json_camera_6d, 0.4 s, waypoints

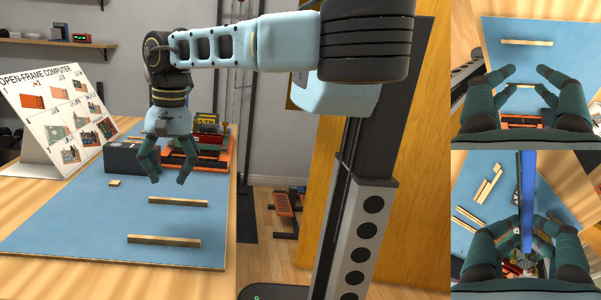R -185 -225 1257, -7 94 35, 75 -18 64, 13, tips 19 -15 129, 19 15 130, -19 15 130, -19 -15 130. L -107 43 594, -6 93 35, -100 -6 -2, 31, tips 19 24 131, 19 -23 131, -19 -24 131, -19 24 131. Base. Camera 396, 6 -93 -35
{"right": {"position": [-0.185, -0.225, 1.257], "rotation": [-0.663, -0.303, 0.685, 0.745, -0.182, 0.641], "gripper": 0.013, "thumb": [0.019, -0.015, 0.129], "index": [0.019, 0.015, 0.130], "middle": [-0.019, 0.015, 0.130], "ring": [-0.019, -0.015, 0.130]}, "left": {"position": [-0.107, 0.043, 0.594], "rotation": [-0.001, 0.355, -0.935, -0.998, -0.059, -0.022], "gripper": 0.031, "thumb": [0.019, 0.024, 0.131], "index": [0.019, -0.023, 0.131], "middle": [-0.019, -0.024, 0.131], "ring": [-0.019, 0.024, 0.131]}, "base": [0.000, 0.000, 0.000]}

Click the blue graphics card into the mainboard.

{"right": {"position": [-0.176, -0.211, 1.219], "rotation": [-0.971, -0.139, 0.194, 0.229, -0.322, 0.918], "gripper": 0.000, "thumb": [0.019, 0.013, 0.112], "index": [0.019, -0.028, 0.097], "middle": [-0.019, -0.028, 0.096], "ring": [-0.019, 0.028, 0.096]}, "left": {"position": [-0.106, 0.043, 0.594], "rotation": [-0.001, 0.356, -0.935, -0.998, -0.059, -0.022], "gripper": 0.031, "thumb": [0.019, 0.023, 0.131], "index": [0.019, -0.023, 0.131], "middle": [-0.019, -0.024, 0.131], "ring": [-0.019, 0.024, 0.131]}, "base": [0.000, 0.000, 0.000]}
